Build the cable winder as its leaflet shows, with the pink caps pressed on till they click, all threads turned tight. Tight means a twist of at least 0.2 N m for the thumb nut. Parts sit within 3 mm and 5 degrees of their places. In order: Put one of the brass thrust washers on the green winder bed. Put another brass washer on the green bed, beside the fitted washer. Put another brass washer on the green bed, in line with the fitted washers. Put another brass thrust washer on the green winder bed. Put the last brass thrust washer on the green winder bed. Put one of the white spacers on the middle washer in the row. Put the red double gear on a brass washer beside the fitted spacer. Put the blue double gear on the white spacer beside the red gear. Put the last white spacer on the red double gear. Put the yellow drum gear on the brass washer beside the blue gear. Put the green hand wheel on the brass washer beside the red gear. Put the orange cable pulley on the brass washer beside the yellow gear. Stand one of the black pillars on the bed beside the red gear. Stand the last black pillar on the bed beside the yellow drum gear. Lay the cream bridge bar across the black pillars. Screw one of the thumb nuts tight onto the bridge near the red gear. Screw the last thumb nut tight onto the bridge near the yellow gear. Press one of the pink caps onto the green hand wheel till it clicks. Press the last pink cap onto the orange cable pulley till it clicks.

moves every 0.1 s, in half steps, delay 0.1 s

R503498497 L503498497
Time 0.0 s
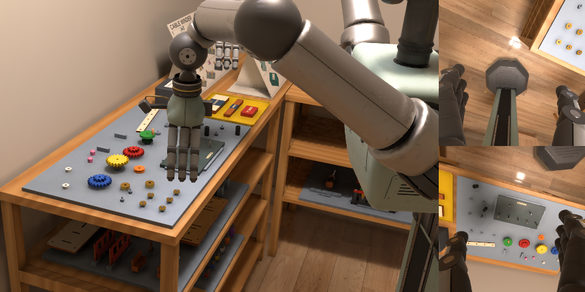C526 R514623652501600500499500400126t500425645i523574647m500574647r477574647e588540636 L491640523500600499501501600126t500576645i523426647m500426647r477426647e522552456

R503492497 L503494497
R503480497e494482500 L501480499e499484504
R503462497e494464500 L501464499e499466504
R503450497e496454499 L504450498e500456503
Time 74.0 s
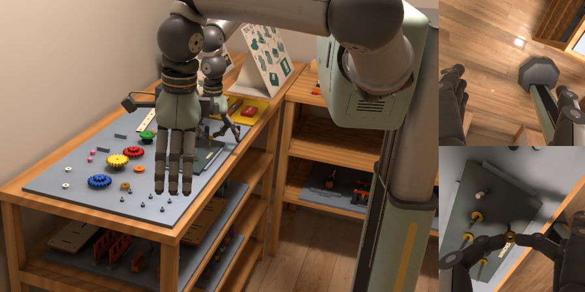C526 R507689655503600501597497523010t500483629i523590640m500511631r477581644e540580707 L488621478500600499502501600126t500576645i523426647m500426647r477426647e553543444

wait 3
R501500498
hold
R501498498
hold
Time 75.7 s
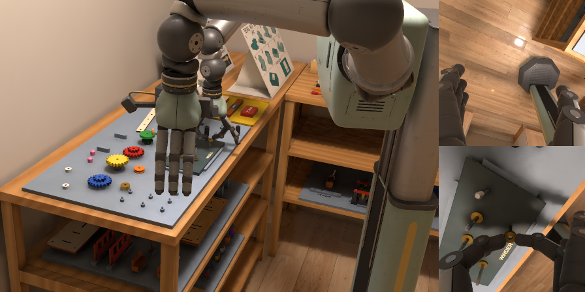C526 R506692654503600501597497523010t500483629i523590640m500511631r477581644e539581706 L488621478500600499502501600126t500576645i523426647m500426647r477426647e553543444

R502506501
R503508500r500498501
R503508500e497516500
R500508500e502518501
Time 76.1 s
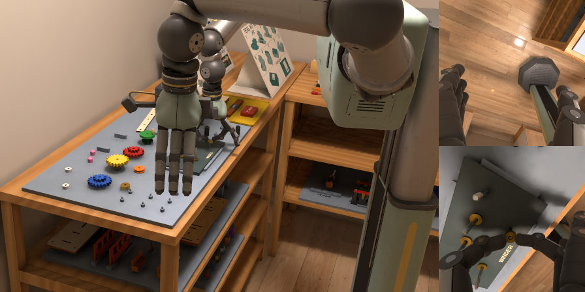C526 R506693655503600501597497523010t500484629i523590640m500512631r477579644e539581706 L488621478500600499502501600126t500576645i523426647m500426647r477426647e553543444

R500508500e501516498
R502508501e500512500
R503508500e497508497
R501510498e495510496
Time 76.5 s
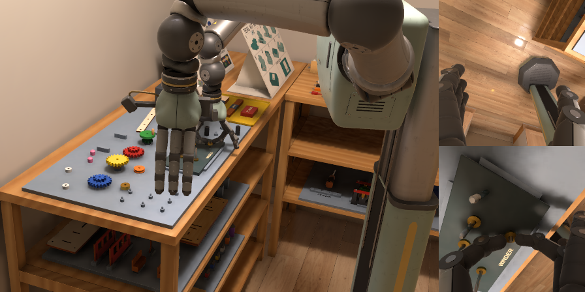C526 R506695655503600501597497523010t500484629i523590640m500512631r477578645e539585706 L488621478500600499502501600126t500576645i523426647m500426647r477426647e553543444

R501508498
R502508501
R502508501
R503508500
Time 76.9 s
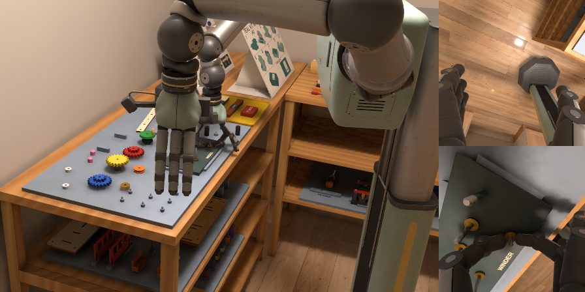C526 R506697655503600501597497523010t500484629i523590640m500512631r477578645e539586706 L488621478500600499502501600126t500576645i523426647m500426647r477426647e553543444

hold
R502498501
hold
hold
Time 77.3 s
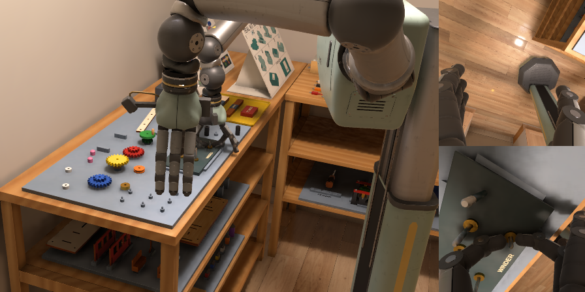C526 R506698654503600501597497524011t500484629i523590640m500512631r477578645e539586706 L488621478500600499502501600126t500576645i523426647m500426647r477426647e553543444

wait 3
Rt500504498m500493497
Rt500501499m500498499
Rt500499500m500501500
hold
Rt500498500m500502500
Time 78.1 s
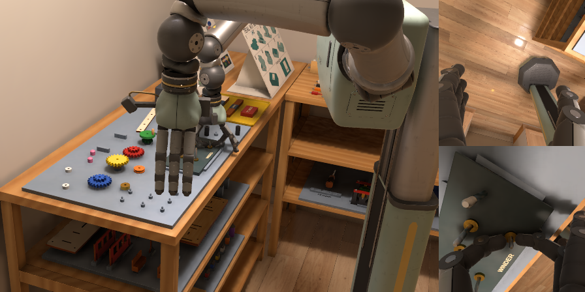C526 R506698655503600501597497523011t500483629i523590640m500512631r477578645e539586706 L488621478500600499502501600126t500576645i523426647m500426647r477426647e553543444

hold
Rt500496500i500504497m500505500r500507496
Rt500494500i500506496m500508500r500514492
Rt500494500i500505496m500508499r500517490
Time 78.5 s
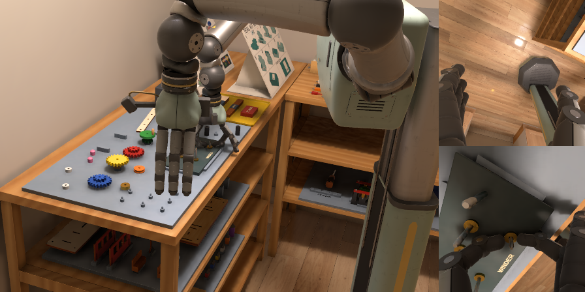C526 R506698655503600501597497523019t500480629i523591639m500516631r477583643e539586706 L488621478500600499502501600126t500576645i523426647m500426647r477426647e553543444

Rt500496500i500509492r500513491
Ri500509493m500503500r500512491
Rr500509493
Ri500505496r500506496
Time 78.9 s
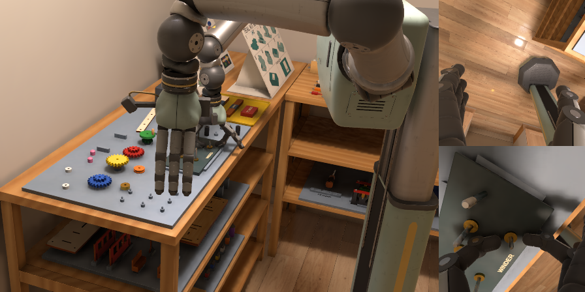C526 R506698655503600501597497523028t500476628i523601631m500522631r477599632e539586706 L488621478500600499502501600126t500576645i523426647m500426647r477426647e553543444

R503494500r500503497
R503486500r500501499
R501466498
R501448498
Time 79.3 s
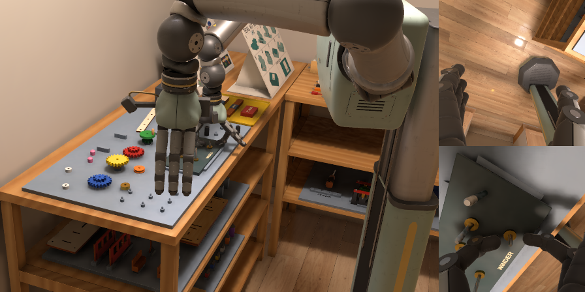C526 R506694655503600501597497523028t500476629i523602629m500522631r477600632e540585707 L488621478500600499502501600126t500576645i523426647m500426647r477426647e553543444

R501436498
R503434500
R503442500
R502458501
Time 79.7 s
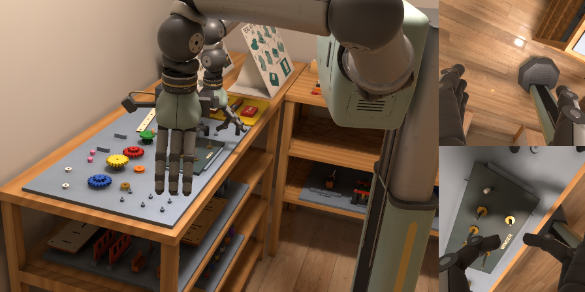C526 R506681654503600501597497523028t500476629i523602629m500522631r477599632e543580709 L488621478500600499502501600126t500576645i523426647m500426647r477426647e553543444

R502476501
R501490498
hold
hold
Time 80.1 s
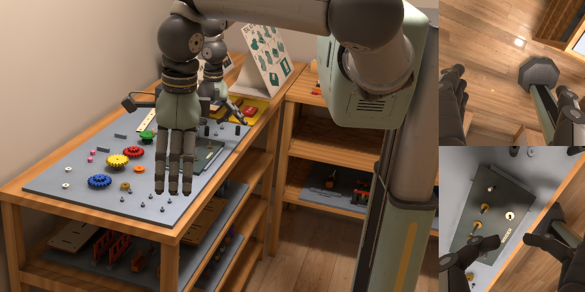C526 R506678654503600501597497523028t500476629i523602629m500522631r477599632e544579709 L488621478500600499502501600126t500576645i523426647m500426647r477426647e553543444

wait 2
B501501500
B507505500
B519513500
B532522501
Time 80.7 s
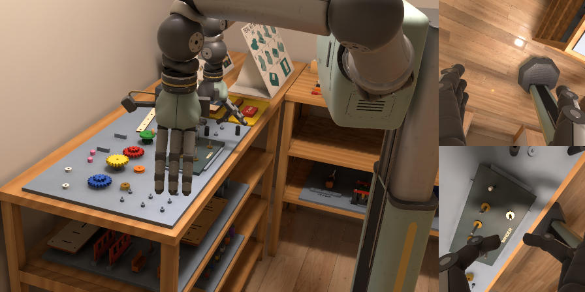C526 R505678654503600501597497523028t500476629i523602629m500522631r477599632e540579707 L487620477499600499502501600126t500576645i523426647m500426647r477426647e549543441

B540529501
B542530501
B539527501
R507496504 B529520501
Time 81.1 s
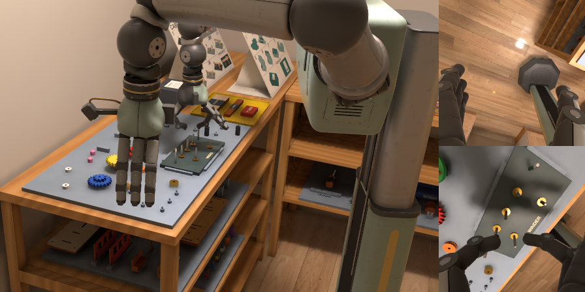C526 R485678640504600501597496524028t500476629i523602629m500522631r477599632e522579694 L468622464500600500502500600126t500576645i523426647m500426647r477426647e532543429

B515511500
hold
hold
hold
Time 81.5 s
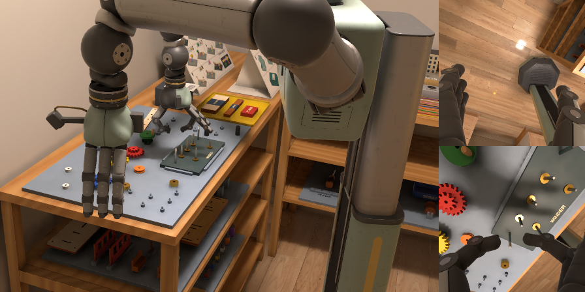C526 R481678637503600501597497524028t500476629i523602629m500522631r477599632e519579692 L464621460500600499502501600126t500576645i523426647m500426647r477426647e529543426

hold
hold
hold
hold
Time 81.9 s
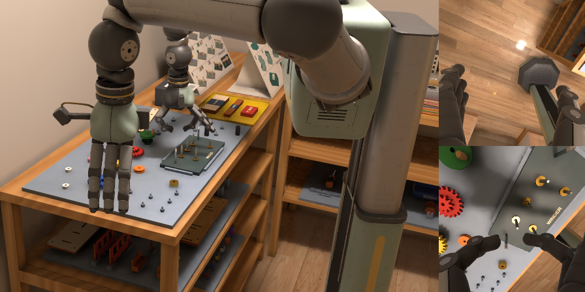C526 R480678637503600501597497524028t500476629i523602629m500522631r477599632e518579692 L463621461500600499502501600126t500576645i523426647m500426647r477426647e528543427

hold
hold
hold
R496500499500504500500
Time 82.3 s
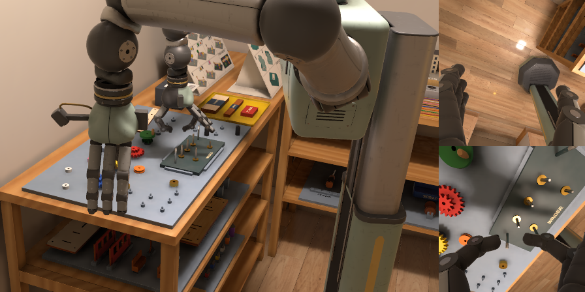C526 R481678637503600501597497524028t500476629i523602629m500522631r477599632e518579692 L464621461500600499502501600126t500576645i523426647m500426647r477426647e528543427

R488500495500510500500
R472498489500526500500
R456498483500544500500
R433498476500562500500
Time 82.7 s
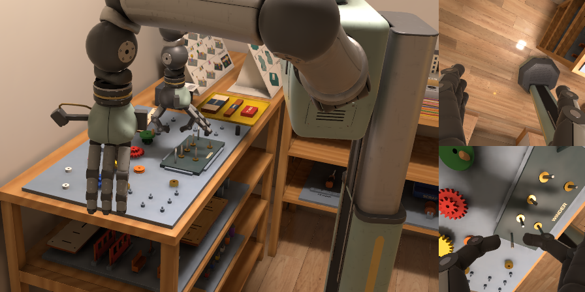C526 R476678636503600500599497510028t500476629i523602629m500522631r477599632e514579689 L463621460500600499502501600126t500576645i523426647m500426647r477426647e528543427

R417498470500576500500
R407498466500586500500e433488446
R407498466500588500500e436484443
R406496468500588503500e439494439
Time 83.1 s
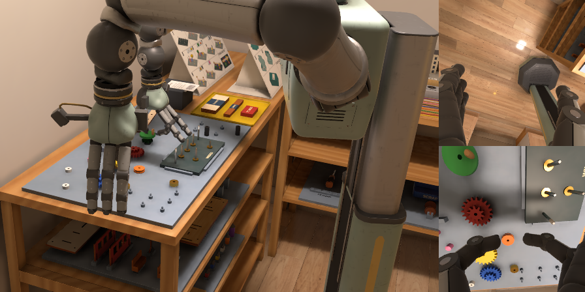C526 R461678630504600499592496461028t500476629i523602629m500522631r477599632e504579681 L463621461500600499502501600126t500576645i523426647m500426647r477426647e528543427

R407498466500588503500
R409500467499586501500
R407508466500588500500
R407522466500588500500
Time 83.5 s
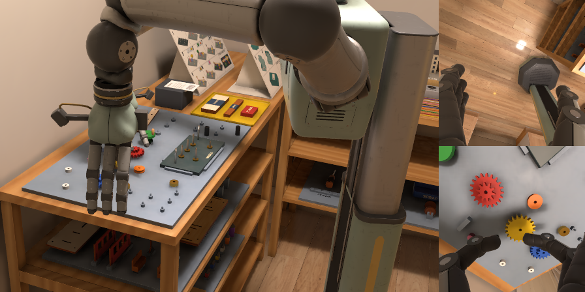C526 R437678621502600497542496409028t500476629i523602629m500522631r477599632e489581665 L464621460500600499502501600126t500576645i523426647m500426647r477426647e529543426

R407538466501588501500
R409550470500586503500
R415560470500582503500e455548385
R428556476501568501500e465540376
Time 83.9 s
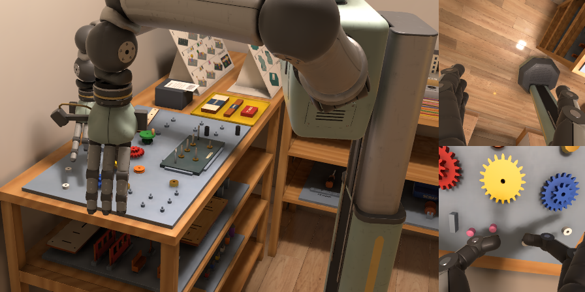C526 R417688614500600497478497403028t500476629i523602629m500522631r477599632e478591644 L463621460500600499502501600126t500576645i523426647m500426647r477426647e529543426

R441544482501554501500e477540378
R464524489500534503500e493536414
R484510497500516503500
R497502503500506503500
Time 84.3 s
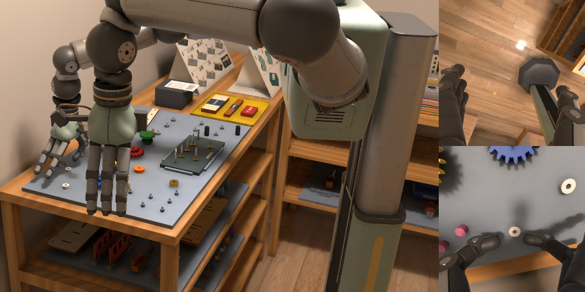C526 R406696609499600497446497416028t500476629i523602629m500522631r477599632e475597625 L463621460500600499502501600126t500576645i523426647m500426647r477426647e529543426

hold
hold
hold
hold
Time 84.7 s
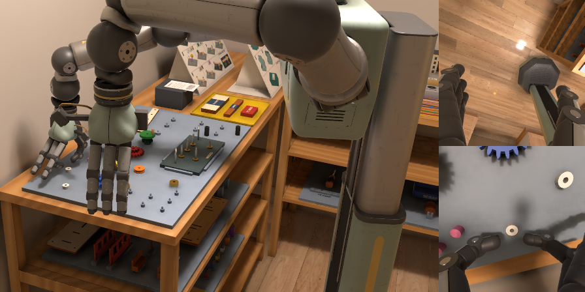C526 R406697610498600497445497417028t500476629i523602629m500522631r477599632e475597625 L464621460500600499502501600126t500576645i523426647m500426647r477426647e529543426

hold
R506498502
R507498504
hold
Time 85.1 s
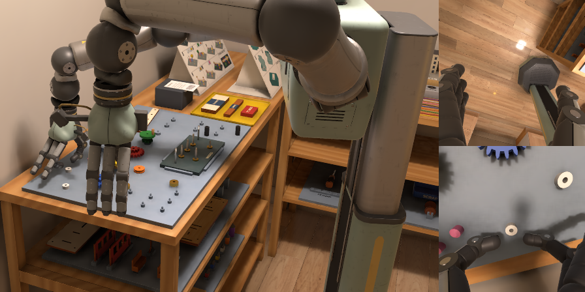C526 R406697609498600497445497417028t500476629i523602629m500522631r477599632e475597626 L463621460500600499502501600126t500576645i523426647m500426647r477426647e529543426

hold
hold
hold
R506502500
R507504498
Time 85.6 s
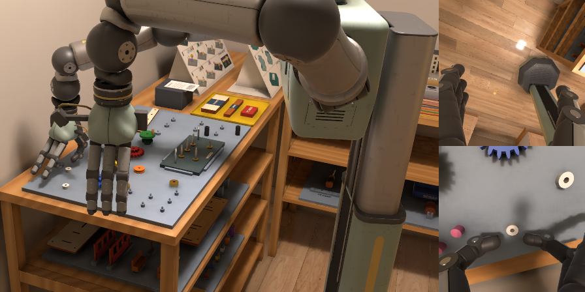C526 R406697610498600497445497417028t500476629i523602629m500522631r477599632e475597626 L463621460500600499502501600126t500576645i523426647m500426647r477426647e529543426

R508502497
R507502495
R505504497
R506506500
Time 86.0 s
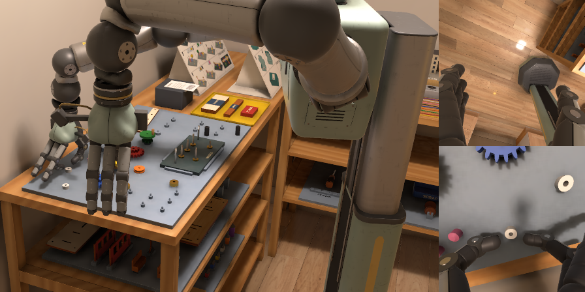C526 R406698608498600497445497417028t500476629i523602629m500522631r477599632e475598626 L463621460500600499502501600126t500576645i523426647m500426647r477426647e529543426

R506506502
R506506502
R506508502
R506508502
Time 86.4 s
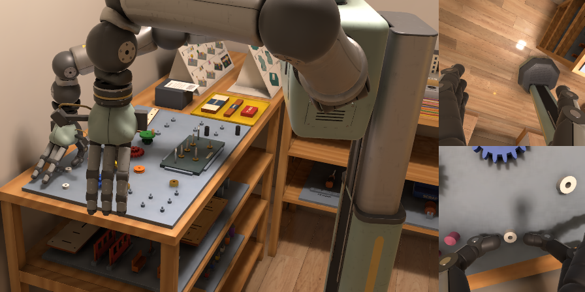C526 R406699608498600497445497417028t500476629i523602629m500522631r477599632e475599625 L463621460500600499502501600126t500576645i523426647m500426647r477426647e529543426

R506506502
R504504501
R504506501
R506506502
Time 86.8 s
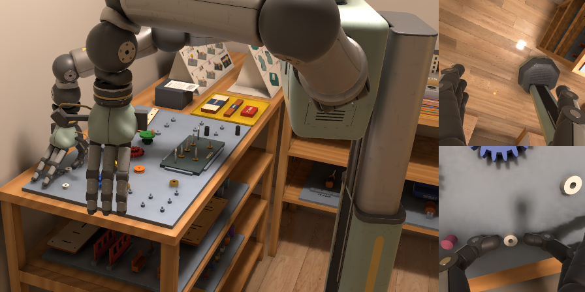C526 R406701608498600497445497417028t500476629i523602629m500522631r477599632e475600623 L463621460500600499502501600126t500576645i523426647m500426647r477426647e529543426

R504496501t500500501
R504496501
hold
hold
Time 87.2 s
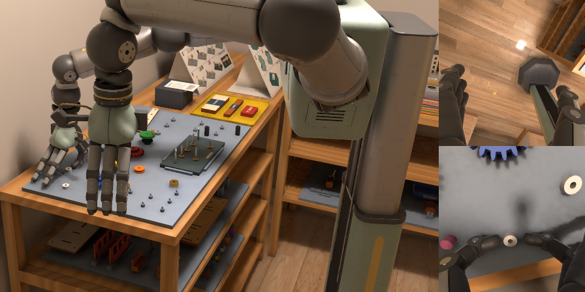C526 R406701608498600497445497417028t500476629i523602629m500522631r477599632e475601623 L463621460500600499502501600126t500576645i523426647m500426647r477426647e529543426

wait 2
Rt500501500m500498500
Rt500505500m500495500
Rm500495500
Rm500495500
Rt500503500m500495500
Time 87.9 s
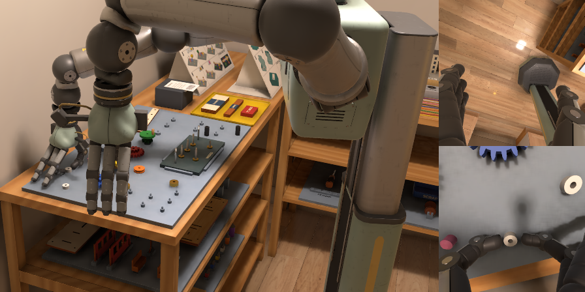C526 R406701608498600497445497417022t500479629i523602629m500519631r477599632e475601623 L463621460500600499502501600126t500576645i523426647m500426647r477426647e529543426

Rt500503500m500495500
Rt500503500m500495500
Rt500504500m500495500
Rt500500499m500498498
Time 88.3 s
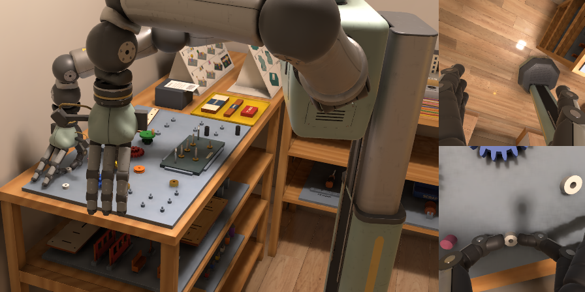C526 R406701608498600497445497417014t500482629i523602629m500513631r477599632e475601623 L464621460500600499502501600126t500576645i523426647m500426647r477426647e529543426

R506500502t500501498i500497502m500495497r500501499
Rt500503497i500494505m500492495r500497502
Ri500494505m500493496r500494504
R504500501t500505498i500494505m500492496r500494505
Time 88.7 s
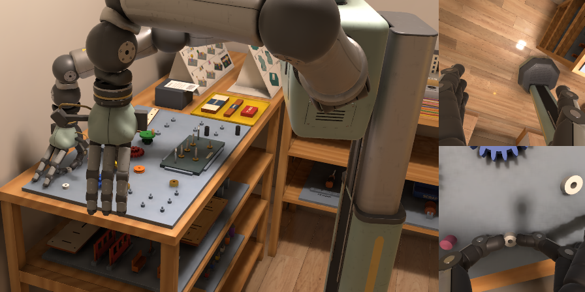C526 R406701608498600497445497417012t500482628i523599632m500512630r477596635e476601623 L463621460500600499502501600126t500576645i523426647m500426647r477426647e529543426

Ri500494505r500495504
Ri500493505m500493497
Rt500505498i500493505r500495503
hold
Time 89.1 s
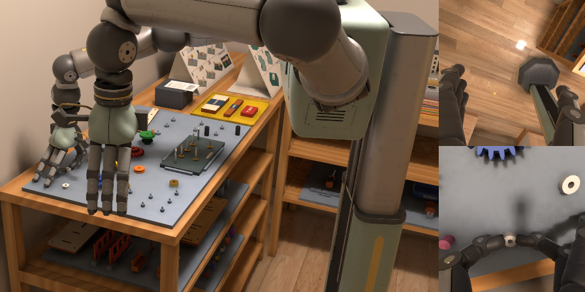C526 R406701608498600497445496417012t500482628i523593637m500512630r477593637e475601623 L464621460500600499502501600126t500576645i523426647m500426647r477426647e529543426

Ri500493504
Ri500493504r500493504
hold
R510496506
R510490506i500493504m500492496r500493504
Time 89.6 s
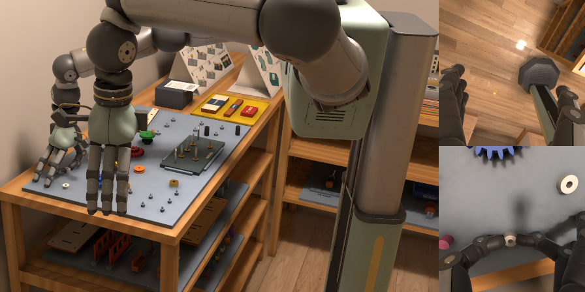C526 R405701608497600496445495417012t500483628i523591638m500512630r477591638e476600624 L464621460500600499502501600126t500576645i523426647m500426647r477426647e529543426

R509470505
R510450504i500493504r500493504
R519434506501504499500i500493504r500493504
R532430512500508500500
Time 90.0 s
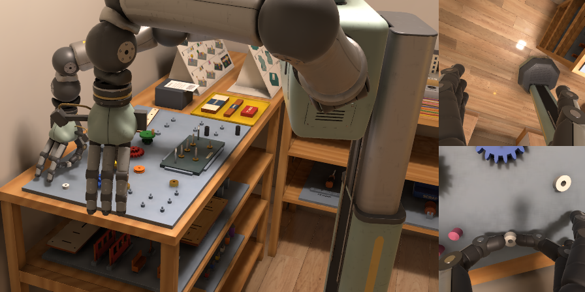C526 R406695609498600497445497417012t500483628i523585642m500512630r477585642e475596628 L463621460500600499502501600126t500576645i523426647m500426647r477426647e529543426

R551438524500514500500e520454589
R570452532499518499500e526450595
R589472541499524499500e536458601
R598492544499526499500
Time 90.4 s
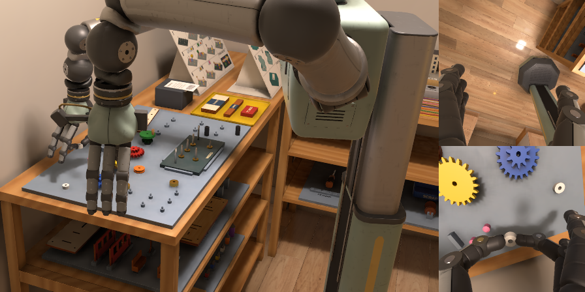C526 R416682613497600498437497422012t500483628i523579645m500512630r477579645e480586648 L463621460500600499502501600126t500576645i523426647m500426647r477426647e529543426

R603500546500528497500
R603500546500528497500
R602500545499528499500
R600500543499528499500
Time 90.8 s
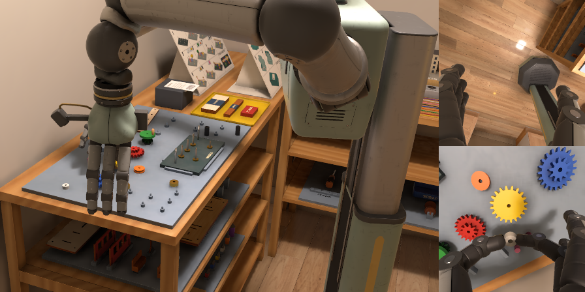C526 R440681624497600498421497439012t500483628i523579645m500512630r477579645e495585674 L464621460500600499502501600126t500576645i523426647m500426647r477426647e529543426

R602500545499528499500e566500567
R599498545500528500500e567494560
R601498546501528499500
R599500545500528497500
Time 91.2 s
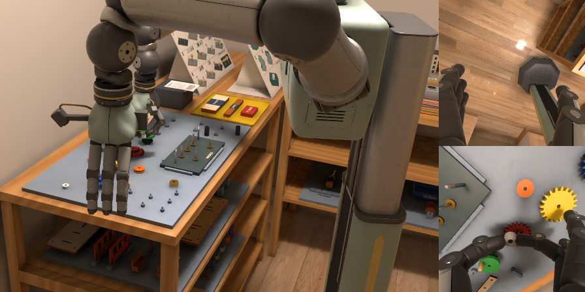C526 R461681634497600499410496457012t500483628i523579645m500512630r477579645e512585688 L464621460500600499502501600126t500576645i523426647m500426647r477426647e529543427

R598504544499526499500
R596506542500526500500
R579516535500522500500
R561524527499516499500
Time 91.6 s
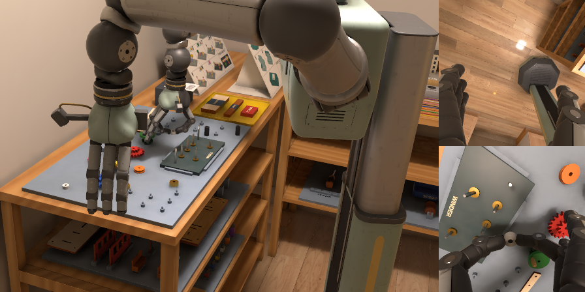C526 R479682642496600499404496474012t500483628i523579645m500512630r477579645e526586696 L464621461500600499502501600126t500576645i523426647m500426647r477426647e528543427

R536522516500510497500
R517516507501506499500
R506508502
hold
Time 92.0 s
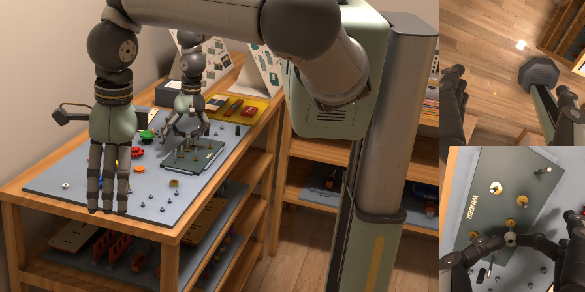C526 R488687646497600499402497483012t500483628i523579645m500512630r477579645e534588699 L463621461500600499502501600126t500576645i523426647m500426647r477426647e528543427

hold
hold
hold
R500498497
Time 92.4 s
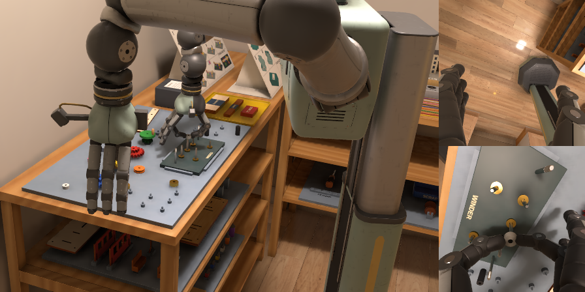C526 R488687647497600500402497483012t500483628i523579645m500512630r477579645e534587699 L464621461500600499502501600126t500576645i523426647m500426647r477426647e528543427

hold
R499498499
hold
hold
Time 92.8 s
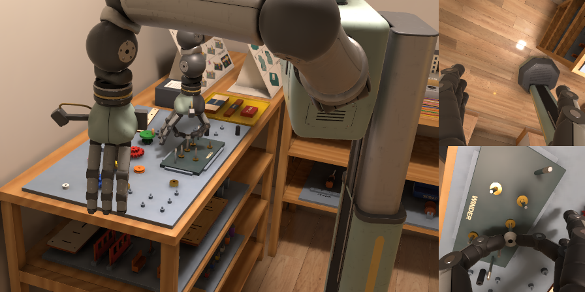C526 R488687646497600500402497483012t500483628i523579645m500512630r477579645e534588698 L463621461500600499502501600126t500576645i523426647m500426647r477426647e528543427

hold
R503500500
hold
R503502500
R503504500
R503506500
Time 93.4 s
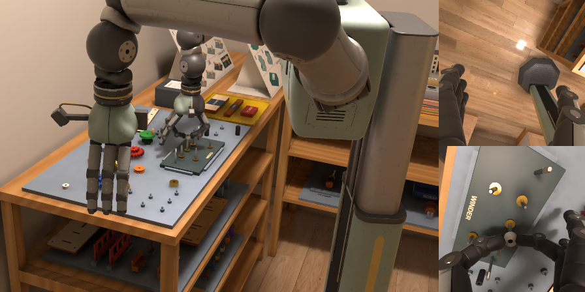C526 R488687646497600500402497483012t500483628i523579645m500512630r477579645e534588698 L464621461500600499502501600126t500576645i523426647m500426647r477426647e528543427

R503506500
R503504500
R501504499
R500506500
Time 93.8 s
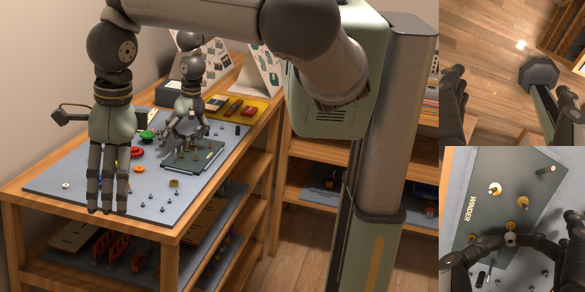C526 R488689646497600500402497483012t500483628i523579645m500512630r477579645e533588698 L464621461500600499502501600126t500576645i523426647m500426647r477426647e528543427

R501508501
R503510500
R503510500
R501510501
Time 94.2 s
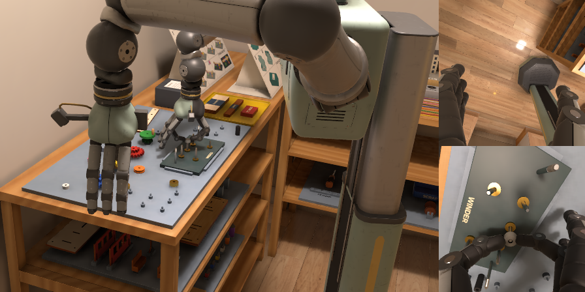C526 R488691646497600499402497483012t500483628i523579645m500512630r477579645e533589698 L464621461500600499502501600126t500576645i523426647m500426647r477426647e528543427

R501510501
R503510500
R503510500
R503510500
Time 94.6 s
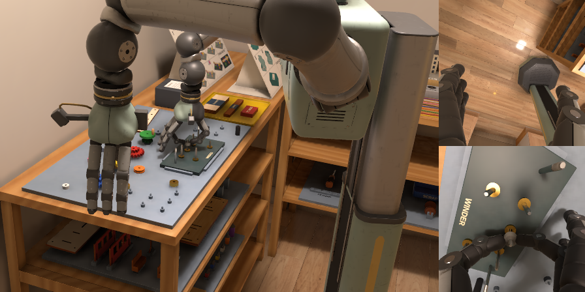C526 R488693646497600500402497483012t500483628i523579645m500512630r477579645e532590698 L464621460500600499502501600126t500576645i523426647m500426647r477426647e528543427

R501510501
R501510501
R503510500
R503510500
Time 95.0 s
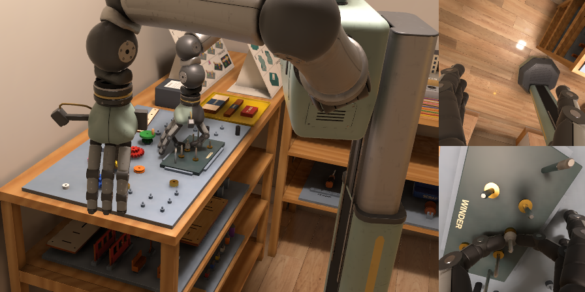C526 R488695646497600500402497483012t500483628i523579645m500512630r477579645e532590698 L464621460500600499502501600126t500576645i523426647m500426647r477426647e528543427

R501510501
R500508500
hold
R501498501
